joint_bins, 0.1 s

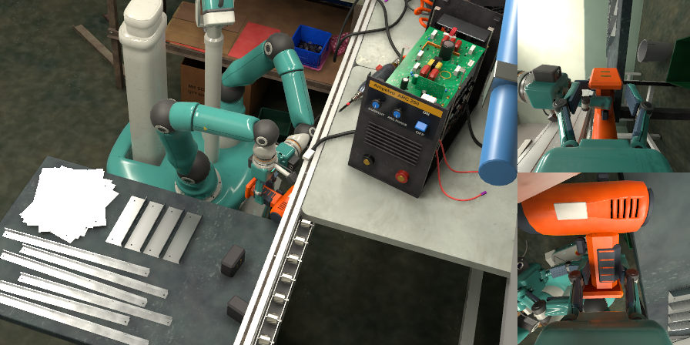R joints 1 -12 99 -22 88 17, 325 -340 712, 7 -3 -100, -33 -94 1, 42. L joints -43 39 104 96 62 -44, 305 -291 714, -33 -94 0, -1 0 -100, 72. Torso joints 66. Camera 581 -1707 2342, -13 66 -74, 96 27 6

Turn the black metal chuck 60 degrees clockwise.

128 128 128 128 128 128 84 134 122 136 129 129 131 191 128
